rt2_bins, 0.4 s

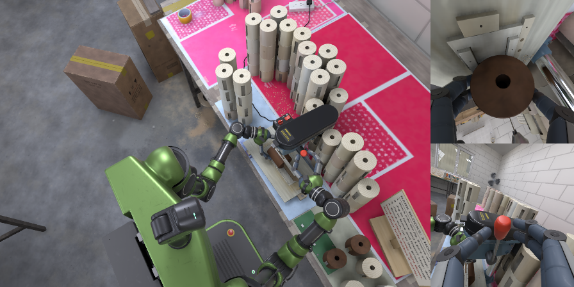R 558 100 1122, 42 91 0, 81 -37 45, 35, tips 0 -27 145, 12 26 146, -12 25 146. L 560 275 808, 29 -74 -61, 90 0 43, 74, tips 0 45 145, 12 -46 146, -12 -46 146. Base. Camera 153 -191 2319, 10 41 -91, 86 -49 -13

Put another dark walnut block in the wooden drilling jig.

0 132 135 129 127 127 129 194 128 128 128 128 127 128 128 128 128 128 128 128 128 128 128 135 128 128 128 128 128 128 128 128 128 128 128 128
